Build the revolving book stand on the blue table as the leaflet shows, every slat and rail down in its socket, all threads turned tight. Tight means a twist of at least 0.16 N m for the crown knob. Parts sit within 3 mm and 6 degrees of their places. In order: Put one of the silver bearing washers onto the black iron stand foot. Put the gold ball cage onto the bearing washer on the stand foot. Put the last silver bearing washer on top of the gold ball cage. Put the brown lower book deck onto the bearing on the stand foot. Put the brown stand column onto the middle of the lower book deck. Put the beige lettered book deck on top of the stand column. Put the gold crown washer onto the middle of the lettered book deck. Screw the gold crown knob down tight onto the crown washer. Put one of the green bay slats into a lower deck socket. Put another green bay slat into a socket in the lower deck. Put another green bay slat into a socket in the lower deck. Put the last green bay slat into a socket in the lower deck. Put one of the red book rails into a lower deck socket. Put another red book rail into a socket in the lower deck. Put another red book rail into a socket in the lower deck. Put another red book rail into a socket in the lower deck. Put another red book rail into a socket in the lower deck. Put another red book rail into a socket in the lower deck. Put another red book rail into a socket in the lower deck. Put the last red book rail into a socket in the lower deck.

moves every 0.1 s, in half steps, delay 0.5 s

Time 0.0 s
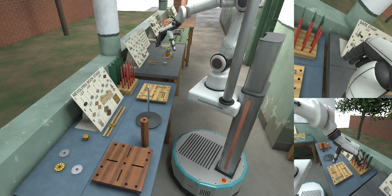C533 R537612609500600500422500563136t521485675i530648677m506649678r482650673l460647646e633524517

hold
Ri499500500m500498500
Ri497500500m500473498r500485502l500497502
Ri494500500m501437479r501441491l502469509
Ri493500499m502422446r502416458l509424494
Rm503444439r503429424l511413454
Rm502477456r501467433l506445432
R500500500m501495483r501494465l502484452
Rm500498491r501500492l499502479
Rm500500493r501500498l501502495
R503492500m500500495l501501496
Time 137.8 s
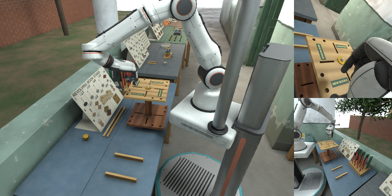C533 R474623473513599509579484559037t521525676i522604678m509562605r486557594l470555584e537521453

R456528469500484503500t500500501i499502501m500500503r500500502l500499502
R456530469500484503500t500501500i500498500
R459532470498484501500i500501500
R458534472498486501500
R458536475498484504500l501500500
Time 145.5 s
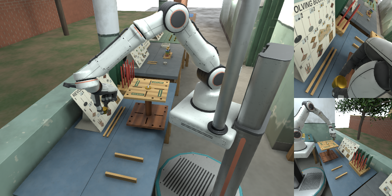C533 R446642450497600505526496597016t521540677i522590678m510563589r486561580l469560572e530528440

R610454565499530496500
R611462566499536496500
R606480567497540497500
R598502566496544498500
R575518555496538498500
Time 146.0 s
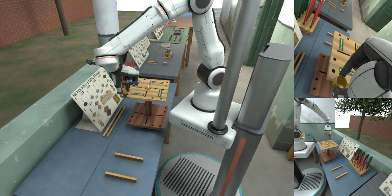C533 R474624463499600506548495587016t521540677i522590678m510563589r486561580l469560572e553514449

R543524532496522498500
R517518514499510498500
R505508506
hold
hold
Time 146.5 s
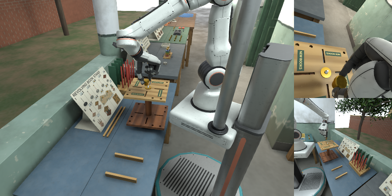C533 R503617480499600502575499567016t521540677i522590678m510563589r486561580l469560572e575509456

R501498502502500499500
hold
hold
R495500510
R488500520
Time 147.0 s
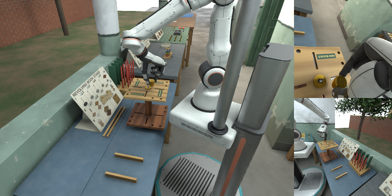C533 R509621485499600500581501558016t521540677i522590678m510563589r486561580l469560572e576509457

R482502528
R480504532
R484508527
R492512515t503514497
R497512505
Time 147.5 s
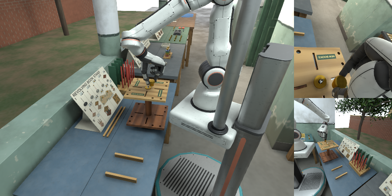C533 R508621485500600500581500558016t521540677i522590678m510563589r486561580l469560572e575509457

R500508503
R503504500
Rt501514496
R503498500
hold
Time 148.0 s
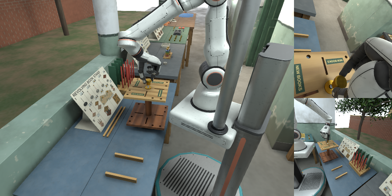C533 R504624492501600500581500558016t522540677i522590678m510563589r486561580l469560572e569510458

hold
R501502502
R501504502
R503504500t500514497
R503504500
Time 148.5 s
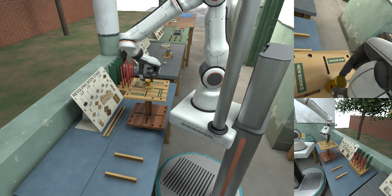C533 R503625492500600500581500558016t523540677i522591678m510563589r486561580l469560572e568510458

R503506500
R501506502
R501504502
R503498500
hold
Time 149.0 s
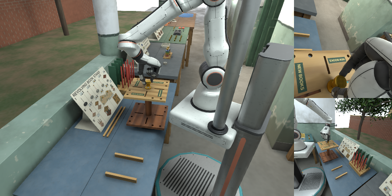C533 R503626492500600500581500558016t523540677i522591678m510563589r486561580l469560572e568510458

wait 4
R503498500500542500500
R503500500498586501500
R501500502498602501500
R501500502499592498500
R501500502499558498500
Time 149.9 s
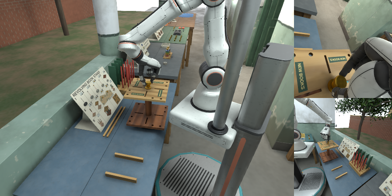C533 R503627492500600500581500558016t522540677i522590678m510563589r486561580l469560572e567510458

hold
hold
R487500485t502510498i501490498
R470502473498496501500t500504499i500497499
R455502475498494501500t497498500i500499499
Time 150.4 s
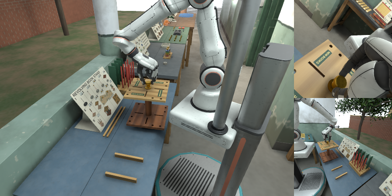C533 R504627492500600501600500495016t521540677i522590678m510563589r486561580l469560572e556513464

R447502493500494503500t498493501i501497499
R452502514500494503500t499493501i501495499
R460500534t500495500i502494499
R478500548503494503500t500494500i501499499m500499502r500499502l500499502
R498502554501492502500t501492500i501507499m500497505r500500505l500500504
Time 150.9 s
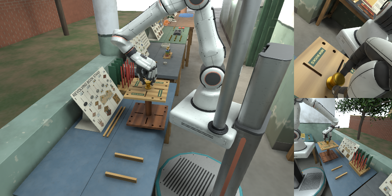C533 R501627489501600500599499486012t522546676i521595679m510563589r486561580l469560572e554514464

R519502541500492503500i501513500m499499510r500498505l500498505
R532500525500492503500i500515501m500499507r500495506l501497508
R541500502501494502500i499513501m500500509r500496506
R542500485501494502500i498510501m500500507r500498505l500500504
R535498467i498509501r500500503l501500503
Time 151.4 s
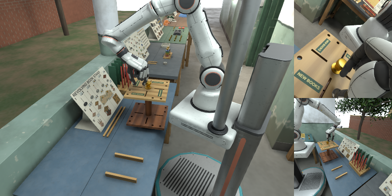C533 R490627492501600500599499489020t520536677i521592678m510563590r486561580l469559573e545518466

R521498456500496500500r500500503
R498498457502496499500i499500500
R482500463500496497500t500501500i499497500r500501502
R468500477499496498500i500493500r500501502l500499501
R461500494498496501500i501491500
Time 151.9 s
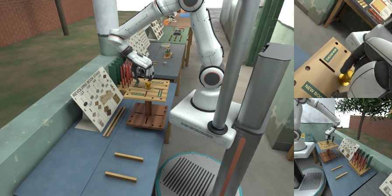C533 R497628497499600500600501496031t521530677i523604678m509561603r486556589l469556582e551515466

R462500514498496501500i502489500
R469500531500494503500i503486499
R485500547500492503500i503486499
R504502554501490502500i503490499m500501501
R526502543501492502500
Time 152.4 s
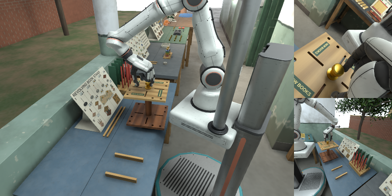C533 R496628487501600500600499500034t521531677i520611678m509561605r486557593l470556584e551515463

R539500525500494503500i500504501
R542498504501494502500i500505501
R542500485501494502500i499507501
R535500467500496500500i498510501
R524500454499498498500i497512501
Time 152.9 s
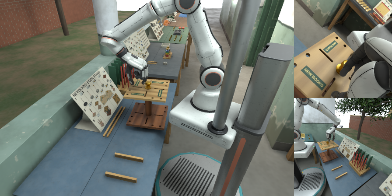C533 R489628494501600500600499503025t521531677i522594677m509561605r486557594l470555585e545517466

R503502448499498498500i497510501
R481500456500496500500i497499500
R467500476500496500500i499496500
R459500495498496501500i500493499
R460500515498496501500i501491499
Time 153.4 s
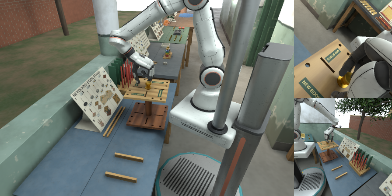C533 R498628495499600500600501509027t521531677i524596677m509562606r486557594l470555585e554514464

R469500534498494501500i502488499
R484500550500492503500i502488499
R504502554500490503500i502492499
R526504541
R541502523501494502500i500505501
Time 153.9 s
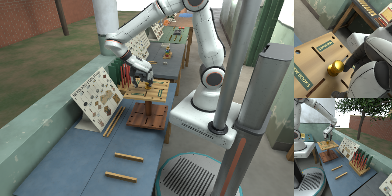C533 R494628485500600500599500512035t521531677i519612679m509562606r486557594l470555585e551515462

R545498504501494502500i500507502
R544498484501494502500i499508502
R536498465500496500500i498511502
R522500452499498498500i497510501
R498502452499498498500i497502500
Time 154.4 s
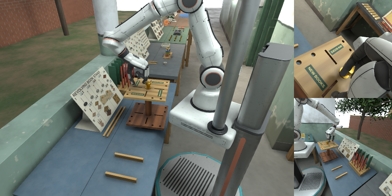C533 R491628495500600499599500516026t521531677i522594676m509562605r486557594l470555585e548516464

R479500460500496500500i498497500
R466500479500496500500i499495499
R461500497498496501500i501491499
R462500517498496501500i502489499
R467500533500494503500i503486499
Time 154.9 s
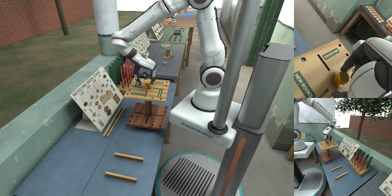C533 R500628491499600500598501521032t521531677i522608679m509562606r486557594l470555585e557513461

R480500532i502489499
Ri502494499
Ri501501500
Ri500504501
R504500505500498500500i500506501
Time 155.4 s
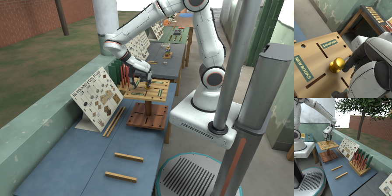C533 R492628484500600500597500523033t521531677i519608678m509562605r486557594l470555585e550515460

R508500519500496500500i499507502
R514500535i499508501
R530500535501496502500i499510502
R541500523500494500500i499511501
R548500501500494500500i498512501
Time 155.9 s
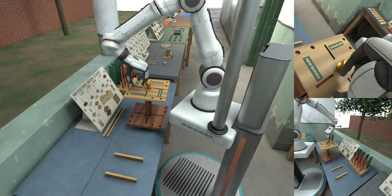C533 R489628488499600500597501525026t521531677i522595677m509562605r486557594l470555585e549516462

R545500483i498511501
R534500466500498500500i498508501
R516500457500496500500
R498498457500496500500i499498500
R482498466499496498500i499496499
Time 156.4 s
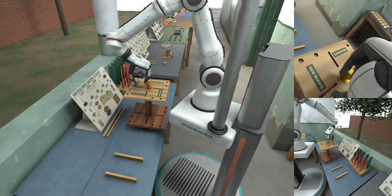C533 R493628495499600500596501530027t521531677i523598678m509562606r486557594l470555585e552514462

R466500482499496498500i500494499
R459502498498496501500i501492499
R462500517498494501500i502489499
R467500538500492503500i503486499
R483502551500492503500i503489499
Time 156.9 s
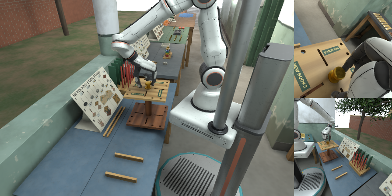C533 R499628486499600500594501533034t521531677i520611679m509562606r486557594l470555585e559512459

R505504553500490503500i502495500
R528502539
R541500520501494502500i500506501
R545500501501494502500i499508501
R545500483i498511502
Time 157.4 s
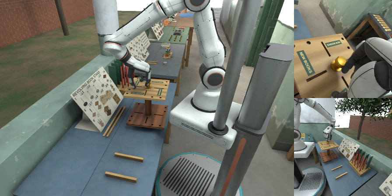C533 R491628485500600500594500535030t521531677i520602677m509562605r486557594l470555585e551515460

R538500465500498500500i497513502
R524502454499498498500i497511502
R498502454499496498500i497500500
R477500464500496500500i498497500
R465500480500496500500i499494499
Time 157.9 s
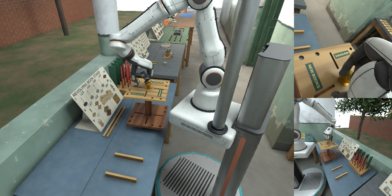C533 R495629494498600500591501542024t521531677i524592676m509562606r486557594l470555585e557513461

R459500498497496500500i501491499
R460500518498494501500i502487499
R466500537500492503500i503481499
R480502548i504479498
R497504549498490504500i504479498
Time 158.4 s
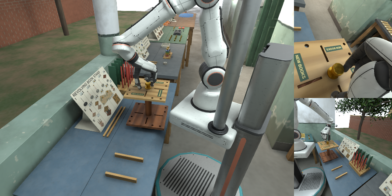C533 R498629484499600501589501545034t521531677i519611679m509562606r486557594l470555585e560512458

R518502543i504484498
R531502531501490504500
R536502512503490503500i503493499
R535500494501490502500i502499500
R524498479i501504501
